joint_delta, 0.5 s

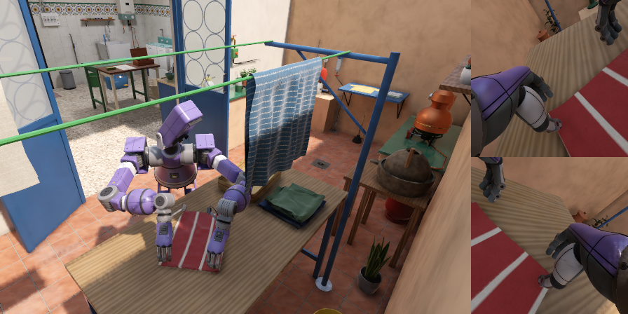R joints 117 18 -72 89 45 -91 67, 635 -9 60, 1 0 -100, 100 -8 1, 43, tips 15 18 124, 21 76 125, 4 77 125, -12 78 122. L joints 115 39 -66 75 74 -66 6, 691 177 59, 1 -1 -100, -89 46 -1, 46, tips 15 -16 125, 21 -78 125, 4 -77 126, -13 -77 122. Torso joints 261. Base. Camera 1461 102 995, -85 16 -50, 17 99 4

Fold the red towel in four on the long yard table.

R462496488478477531502501t500499500i500500501m500499501r500500500 L469484491476477524500498t500499500i500501500m500501499r500500500 B500500500
